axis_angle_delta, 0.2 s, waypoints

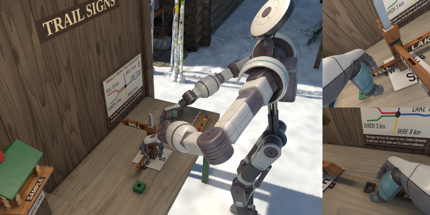R 632 -3 47, 0 50 -86, 100 -2 -1, 37, tips 21 18 153, 22 97 155, 8 54 93. L 529 420 154, 1 0 -100, -100 -9 -1, 63, tips 22 -16 153, 30 -99 155, 6 -99 155. Base. Camera -112 1559 1347, 38 -74 -56, -90 -43 -3

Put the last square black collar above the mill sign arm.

right position: -0.2 0.5 -0.8; gripper: 3.7; index: 0.0 0.0 0.0; middle: 0.0 0.0 0.0
left position: 0.0 0.0 0.0; rotation: 0.26 0.62 -0.74 0.2; gripper: 6.2; thumb: 0.0 0.0 0.0; index: 0.0 0.0 0.0; middle: 0.0 0.0 0.0
base: 0.0 0.0 0.0
